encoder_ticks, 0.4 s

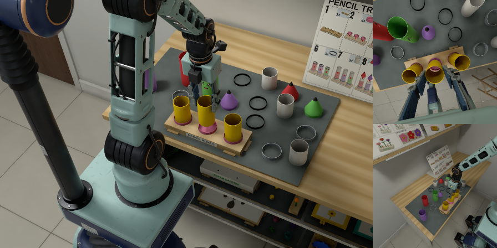R joints -1 10 2 132 0 36 3, 381 15 149, 4 0 -100, 1 -100 0, 50. Torso joints 339. Base. Camera -486 -511 1189, 55 38 -74, 50 -86 -8
2039,2160,2068,3548,2043,2455,2077,50,339,0,0,2048

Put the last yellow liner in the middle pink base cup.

2037,2174,2067,3553,2039,2436,2080,48,339,0,0,2048
